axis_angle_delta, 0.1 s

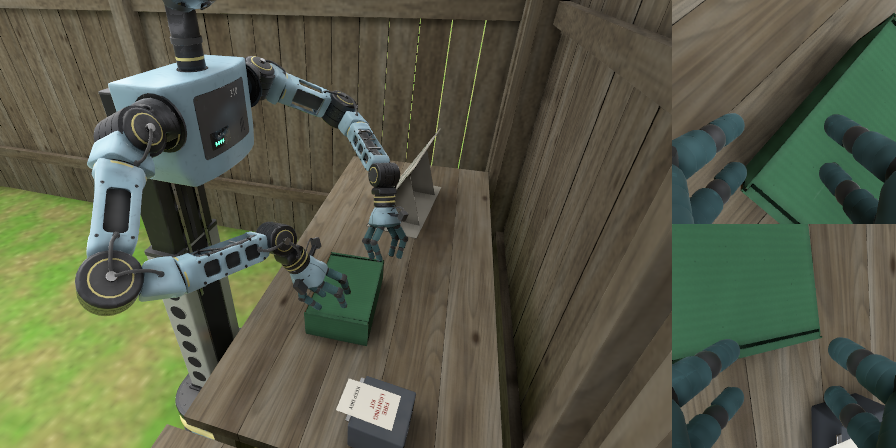R 427 -137 154, 46 24 -85, 89 -7 46, 55, tips 18 -36 131, 19 36 131, -19 36 131, -19 -36 131. L 509 84 141, 17 -43 -89, -68 -70 21, 50, tips 18 33 131, 19 -33 131, -19 -34 131, -19 33 131. Base. Camera 653 -755 808, -27 79 -56, 95 32 -1

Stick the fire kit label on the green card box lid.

right position: 2.5 -7.1 1.0; rotation: -0.45 -0.83 -0.32 13.1; gripper: 5.6; index: 0.0 0.1 0.0; middle: 0.0 0.0 0.0; ring: 0.0 0.0 0.0
left position: -2.1 0.4 0.0; rotation: -0.08 -0.36 -0.93 17.8; gripper: 4.1; thumb: 0.0 -0.6 0.0; index: 0.0 0.5 0.0; middle: 0.0 0.5 0.0; ring: 0.0 -0.6 0.0
base: 0.0 0.0 0.0
